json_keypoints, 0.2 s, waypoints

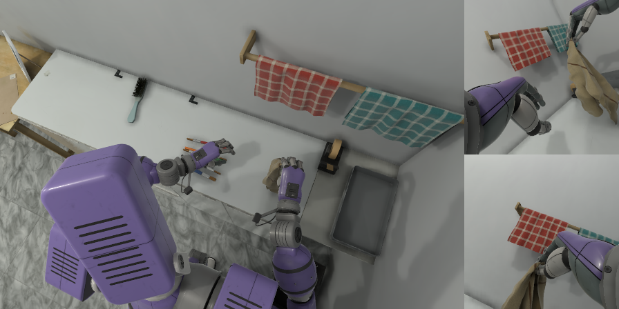R 460 -155 1097, 72 29 -63, 66 -1 75, 0, tips 15 42 125, 22 51 126, 5 48 126, -13 47 121. L 452 49 970, 42 -43 -80, -72 38 -58, 35, tips 15 -22 125, 21 -71 126, 4 -71 125, -12 -72 122. Base. Camera 144 -190 1965, 30 21 -93, 39 -92 -8
{"right": {"points": [373.6, -190.2, 1171.8, 453.7, -154.9, 1089.3, 466.9, -155.1, 1104.3], "thumb": [15.4, 41.6, 124.9], "index": [22.2, 51.1, 125.9], "middle": [5.2, 47.8, 126.1], "ring": [-12.8, 47.0, 121.1]}, "left": {"points": [401.8, 101.0, 1066.1, 432.1, 59.5, 954.3, 471.5, 38.9, 986.0], "thumb": [14.8, -21.9, 124.6], "index": [21.0, -71.5, 125.5], "middle": [3.9, -71.5, 124.8], "ring": [-12.4, -72.2, 121.5]}, "base": [0.0, 0.0, 0.000]}

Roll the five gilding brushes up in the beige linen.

{"right": {"points": [373.5, -190.2, 1171.4, 453.7, -154.8, 1088.8, 466.8, -155.0, 1103.9], "thumb": [17.5, 64.0, 115.3], "index": [19.7, 36.9, 119.9], "middle": [4.9, 40.5, 122.4], "ring": [-12.8, 47.4, 121.1]}, "left": {"points": [398.7, 88.6, 1071.3, 431.8, 40.7, 962.8, 468.4, 19.1, 997.4], "thumb": [14.9, -21.7, 124.3], "index": [20.9, -71.4, 124.9], "middle": [4.0, -70.6, 124.8]}}
